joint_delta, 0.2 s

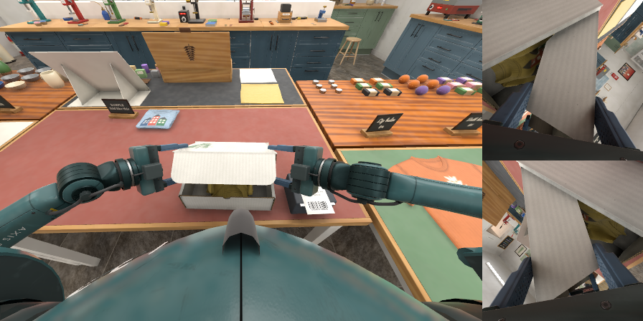R joints 58 69 -82 139 -156 26 -13, 394 -86 162, 56 72 -41, -62 4 -78, 76. L joints -4 65 -12 137 -117 31 -63, 402 158 161, 61 -69 -40, 60 6 80, 75. Torso joints 376. Base. Head 0 49. Camera 107 0 501, 66 0 -75, 0 -100 0

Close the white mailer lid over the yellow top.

R406499556499441498500495 L465494497495476464477495 T501 B500500500
